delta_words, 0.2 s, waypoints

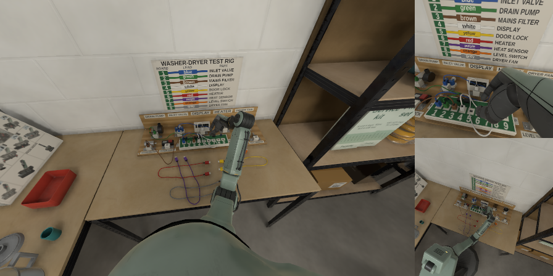R 25 554 597, -52 85 4, 4 -3 100, 7, tips 20 37 149, 21 75 150, 8 52 84, -13 48 77. Base. Head -17 46. Camera 1516, 0 72 70, 100 0 0

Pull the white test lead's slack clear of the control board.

R right 50 down 4 near 14 tipaway 0 open 1t500499500i500500500m500500505r500500502 B500500500 E501503
